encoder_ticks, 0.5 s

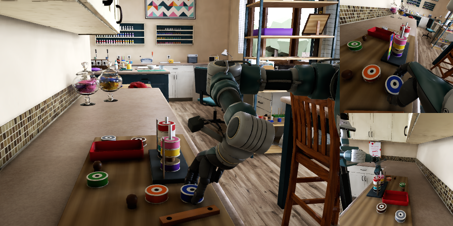R joints 92 -4 -103 102 -112 114 4, 455 108 31, 38 11 -92, 29 -96 0, 51, tips 15 11 124, 24 78 125, 6 77 125, -10 43 56, -22 42 51. Torso joints 680. Base. Camera 373 745 366, 21 -95 -22, -98 -21 0
3096,2005,879,3206,772,3350,2095,51,15,11,124,24,78,125,6,77,125,-10,43,56,-22,42,51,680,0,0,2048

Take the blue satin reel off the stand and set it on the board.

3221,2030,911,3229,882,3340,2068,68,15,3,124,24,88,125,6,89,125,-10,42,58,-21,39,54,679,0,0,2048
